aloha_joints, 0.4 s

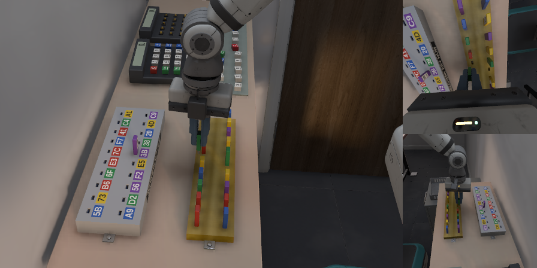R joints -4 29 107 0 44 -82, 572 40 50, 0 0 -100, -100 6 0, 7. Torso joints 452. Camera 498 773 636, 8 -78 -62, -99 -12 3
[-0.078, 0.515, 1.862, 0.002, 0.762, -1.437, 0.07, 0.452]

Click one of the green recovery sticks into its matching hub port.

[-0.105, 0.584, 1.679, -0.002, 0.876, -0.599, 0.00, 0.452]
